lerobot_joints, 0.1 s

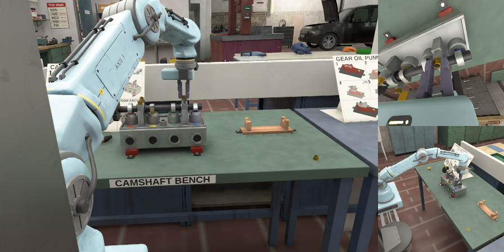R joints 11 58 -17 45 -13 94 139, 716 -200 175, 0 1 -100, -19 -98 -1, 12. Torso joints 504. Base. Camera -208 -170 395, 94 -4 -34, -5 -100 -2
{"j1.pos": 11.0, "j2.pos": 58.3, "j3.pos": -17.3, "j4.pos": 45.3, "j5.pos": -12.8, "j6.pos": 93.8, "j7.pos": 139.0, "grip.pos": 17, "t1.pos": 503.7, "forward.pos": 0.0, "left.pos": 0.0, "turn_left.pos": 0.0}

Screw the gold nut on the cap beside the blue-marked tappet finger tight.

{"j1.pos": 11.1, "j2.pos": 58.2, "j3.pos": -17.4, "j4.pos": 45.5, "j5.pos": -12.7, "j6.pos": 93.7, "j7.pos": 139.4, "grip.pos": 38, "t1.pos": 503.8, "forward.pos": 0.0, "left.pos": 0.1, "turn_left.pos": 0.0}
